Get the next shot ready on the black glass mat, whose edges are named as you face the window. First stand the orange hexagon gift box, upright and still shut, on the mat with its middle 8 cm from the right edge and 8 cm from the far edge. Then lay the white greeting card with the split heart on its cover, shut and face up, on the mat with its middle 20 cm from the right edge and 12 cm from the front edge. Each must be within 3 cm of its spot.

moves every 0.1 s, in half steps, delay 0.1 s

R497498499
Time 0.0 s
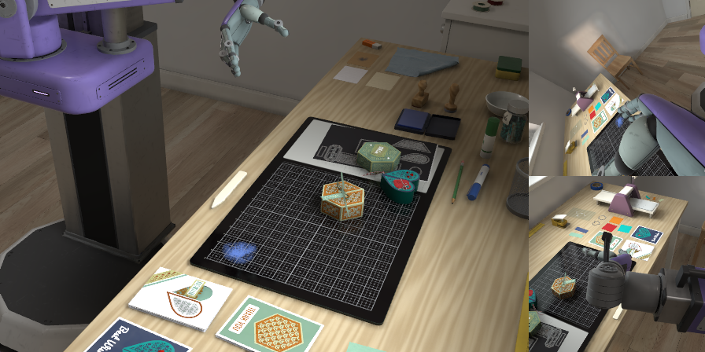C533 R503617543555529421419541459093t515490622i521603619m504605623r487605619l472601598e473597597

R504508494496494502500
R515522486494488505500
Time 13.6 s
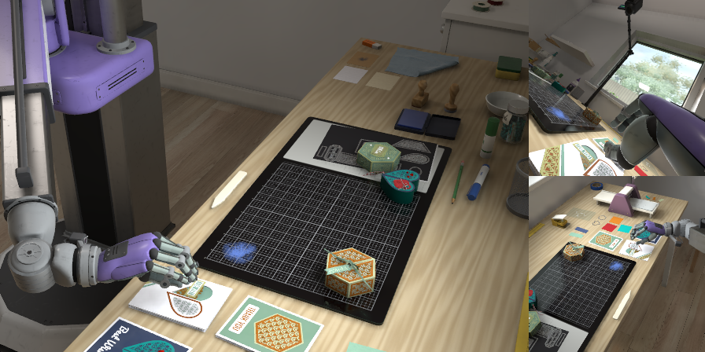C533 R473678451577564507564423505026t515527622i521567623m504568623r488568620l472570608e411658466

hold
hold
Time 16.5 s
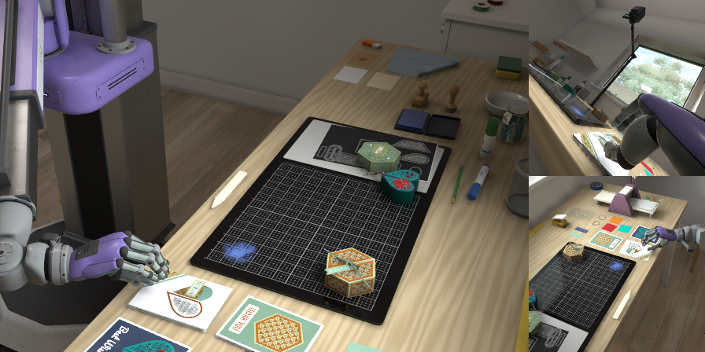C533 R462681456576564508564424507026t515527622i521567623m504568623r488568620l472570608e402661469

R539508483
R519516493
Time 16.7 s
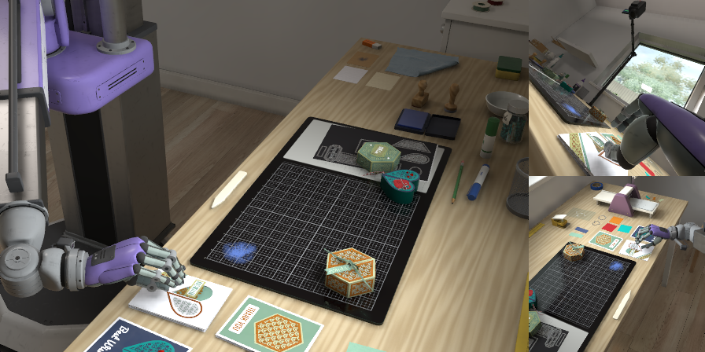C533 R469681453576565508564424507026t515527622i521567623m504568623r488568620l472570608e407661466

R505518497
R501512502
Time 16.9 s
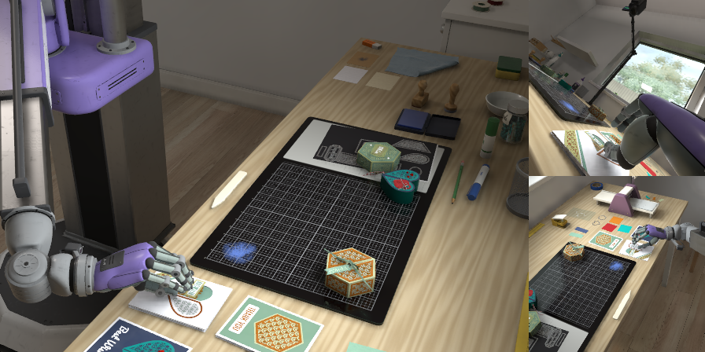C533 R471683452576564508564424506026t515527622i521567623m504568623r488568620l472570608e410663465

hold
hold
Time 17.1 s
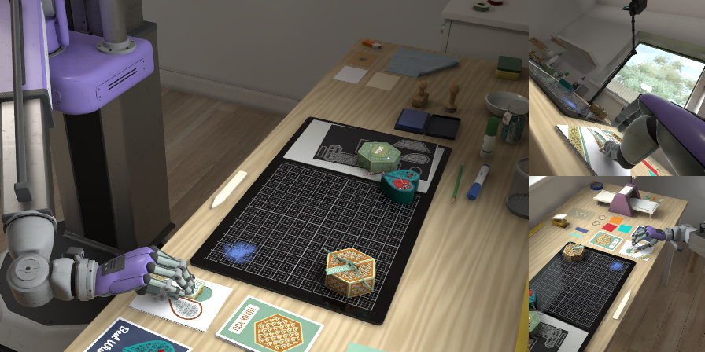C533 R472685452576564508564423506024t515529622i521567623m504568623r488568620l472570608e410665465

hold
R484500508
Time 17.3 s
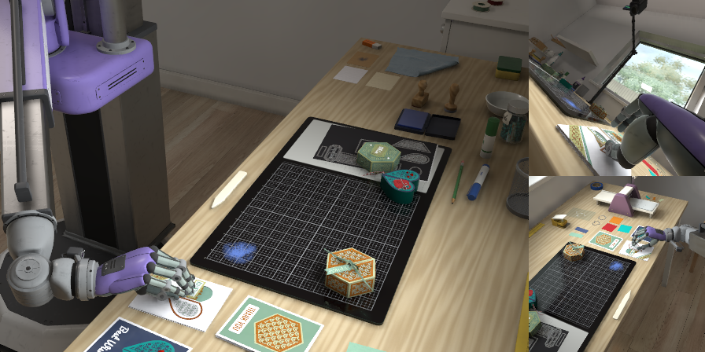C533 R472685452576564508564423506024t515529622i521567623m504568623r488568620l472570608e410665465

R466502517t500497501
R455500522t500496501
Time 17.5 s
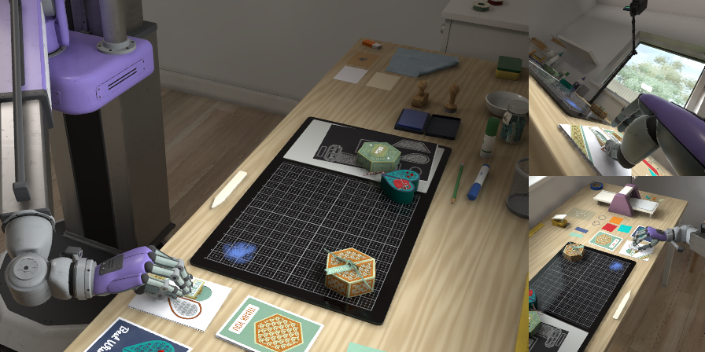C533 R470685453576564508564423506023t515530621i521567623m504568623r488568620l472570608e409665466

R455500522t500495501
R455500522t500494501
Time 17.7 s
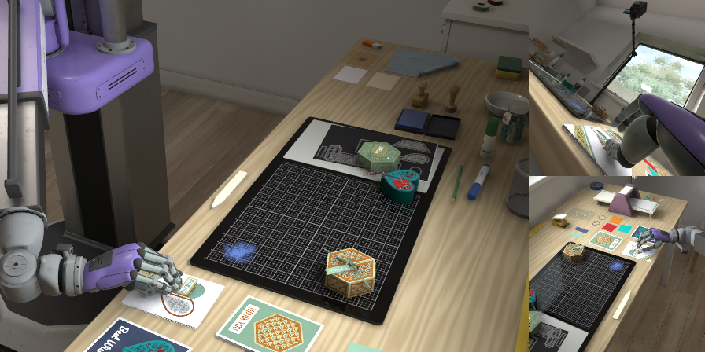C533 R465685455576564507564423506022t515531621i521567623m504568623r488568620l472570608e405665468

R453500523t500493501
R457500521
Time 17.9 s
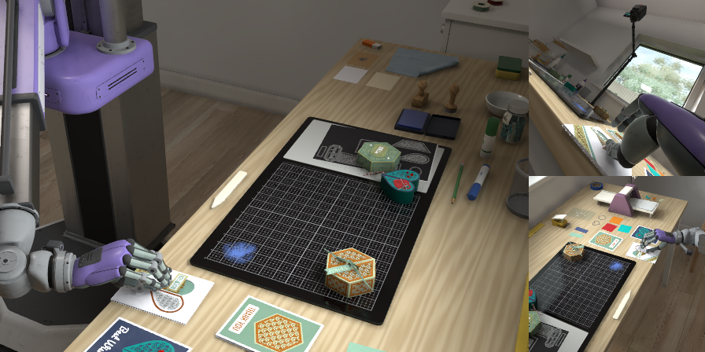C533 R460685457576564507564423506022t515530621i521567623m504568623r488568620l472570608e401665470

R464500518t500492502
R478500511
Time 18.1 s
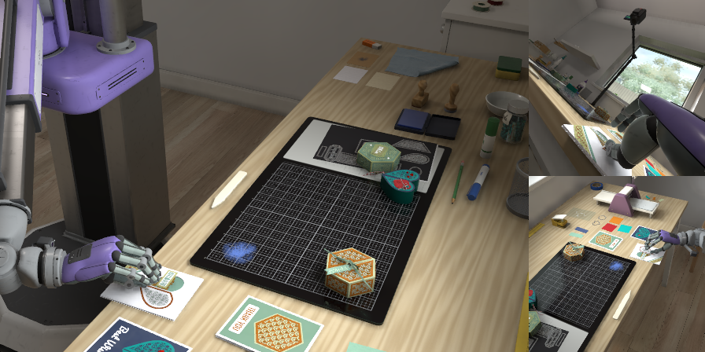C533 R456685459576564507564423506023t515530621i521567623m504568623r488568620l472570608e397664472

hold
Rt501492502
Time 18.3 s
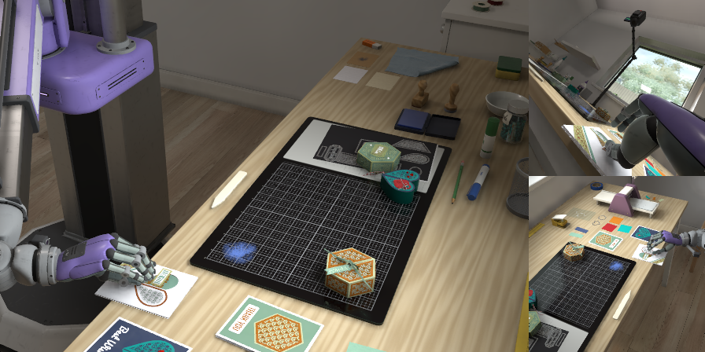C533 R454685460576564507564423506023t515530622i521567623m504568623r488568620l472570608e395664474

Rt501491502
hold
R504492503t501490502
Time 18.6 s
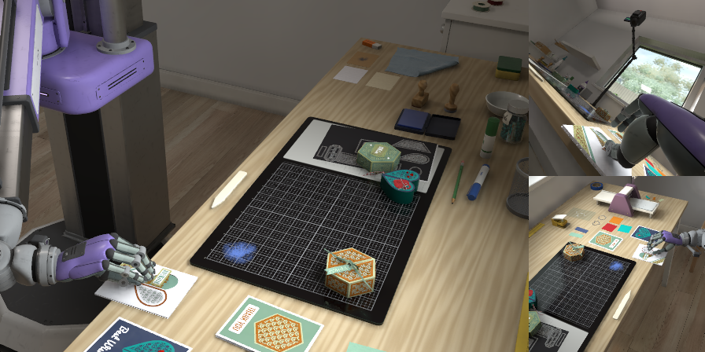C533 R454685460576564507564423506023t515530622i521567623m504568623r488568620l472570608e395664473

R510478502
R503470505
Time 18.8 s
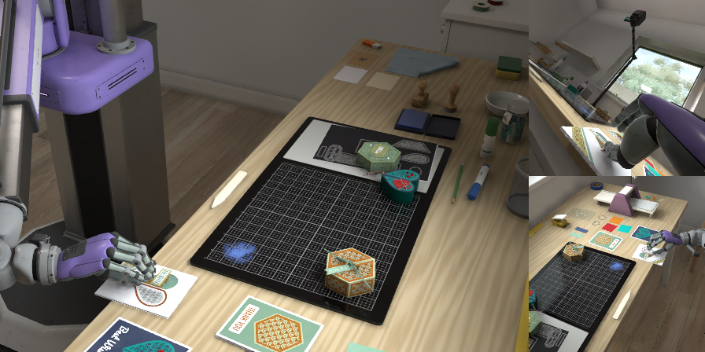C533 R455684460576564508564423506028t515525623i521567623m504568623r488568620l472570608e395664474

R479472512t500501499
R450480520t499506499
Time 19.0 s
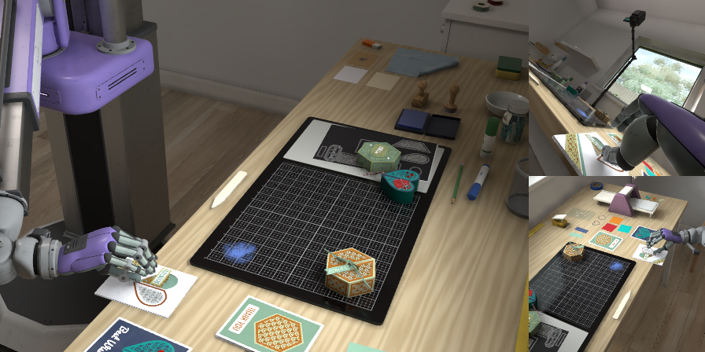C533 R455681460576564508564424506032t516521624i521567623m504568623r488568620l472570608e396661474

R421490525t499506499
R415500526501500497500
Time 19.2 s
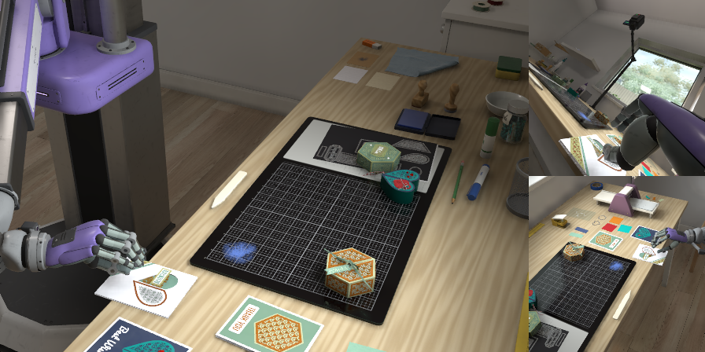C533 R448679463576564507564423506028t515524623i521567623m504568623r488568620l472570608e391659476

R423510525501500493500
R446524518501500488500
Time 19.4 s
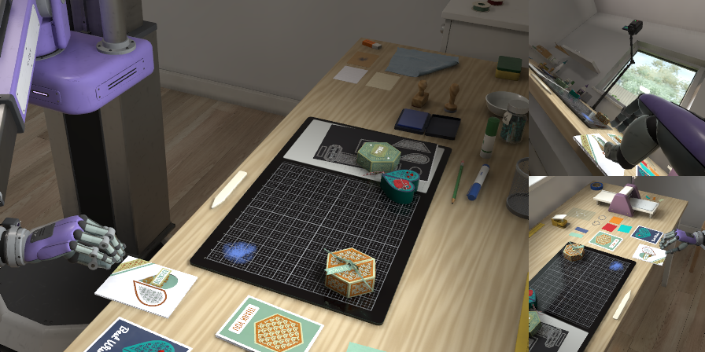C533 R440679465577563507563423506026t515526622i521567623m504568623r488568620l472570608e384659479

R473542509502498481500
R494550501502498477500
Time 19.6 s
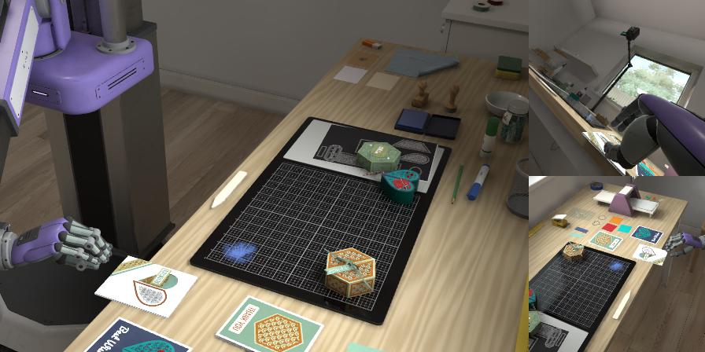C533 R435682467580559507559419506026t515527622i521567623m504568623r488568620l472570608e378663481

R505548496502500477500
R514532493503500483500t500505500i500496500m500497500r500496500l500496500
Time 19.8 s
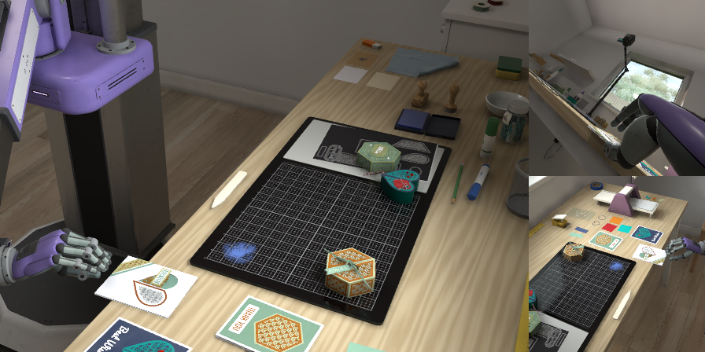C533 R435688467585552508551414505026t515527622i521567623m504568623r488568620l472570608e377672480

R528514489t500506500i500495500m500495500r500494500l500494500
R536502487t500506499i500494499m500495500r500494500
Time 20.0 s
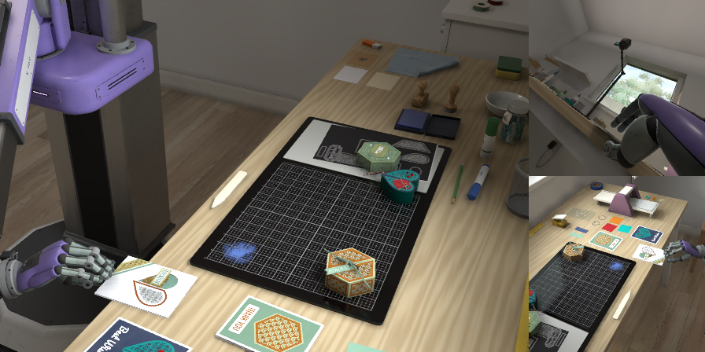C533 R437691465588547508547412504022t515529622i521565623m504566623r488566620l472568608e379679479

R536498487t500506500i500495499m500495500r500494500l500495500
R524498490t500505500m500495500r500494500l500495500
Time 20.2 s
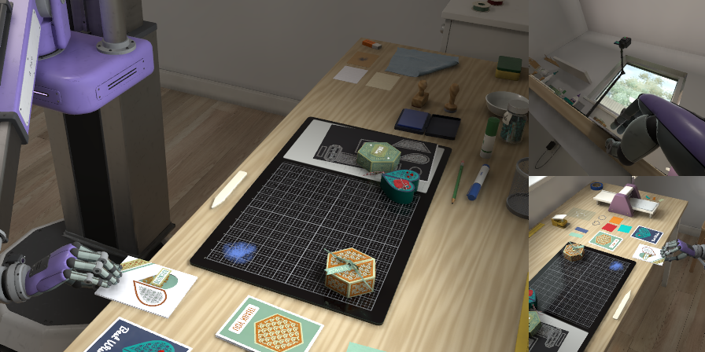C533 R441691464588547509547412504015t515533622i521561622m504563623r488562620l472564608e382680477

R512498497i500499500m500495500r500494500l500495500
Rt500505500m500495500r500494500l500495500
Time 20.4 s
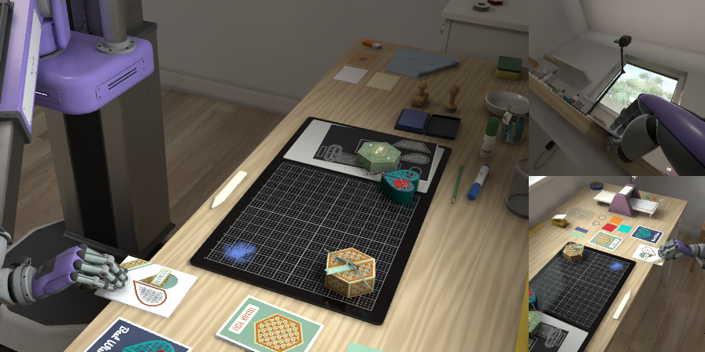C533 R444691463588547509547412504009t515536622i521560622m504560623r488558620l472561608e384680476

Rt500505500i500499500m500495500r500495500l500495499
Rt500501500i500497500m500497500r500499499l500495499
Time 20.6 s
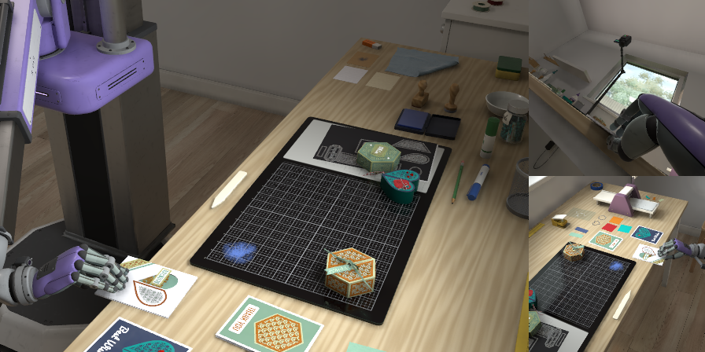C533 R444691463588547509547412504006t515538623i521560622m504557623r487555620l472558608e385680476

Rt500500499i500496499m500500499
R499488503i500495499m500500499r500499499l500499500
R499472503r500499500
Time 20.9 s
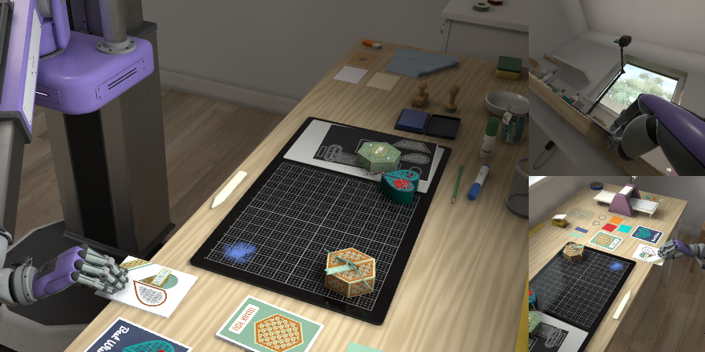C533 R444691463588547509547412504005t515537623i521557622m504557624r487555620l472554607e385680476

R501456502t500502499i500501500
R504448505t501508497i500499500m500498499r500499500
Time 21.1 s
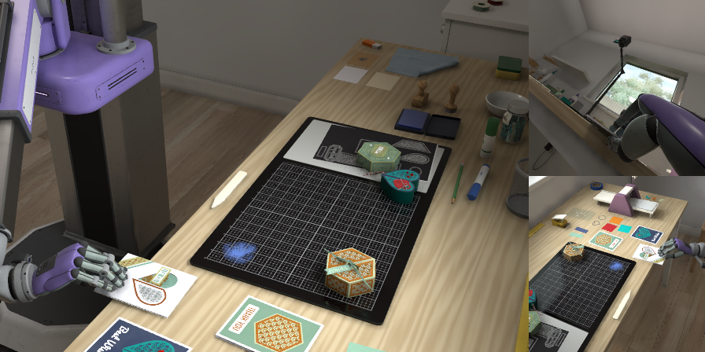C533 R444688463588547509547412504005t515537622i521555621m504557623r487554619l472554607e385677476

R511440508t501513496i500496499m500497499r500498499
R516430510t502515495i499493498m500496499
